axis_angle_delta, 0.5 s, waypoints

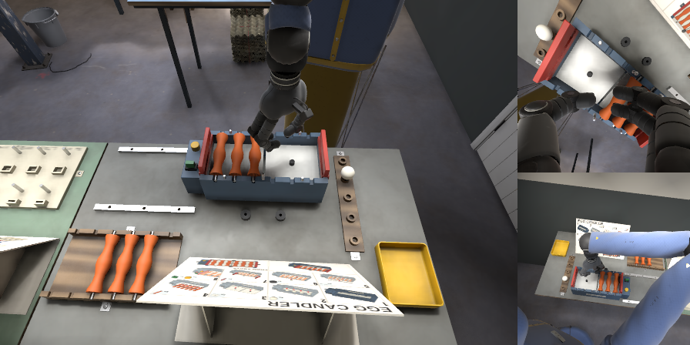R 554 -7 1021, 0 -1 -100, 79 -62 1, 24, tips 0 -24 159, 15 23 160, -15 23 160. Base. Camera 1013 112 1570, -52 -20 -83, -34 94 -2

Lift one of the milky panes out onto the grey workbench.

position: -2.4 3.3 -4.2; rotation: 0.13 0.12 0.98 2.6; gripper: 2.3; thumb: 0.0 0.0 -0.1; index: 0.0 0.0 0.0; middle: 0.0 0.0 0.0
base: 0.0 0.0 0.0
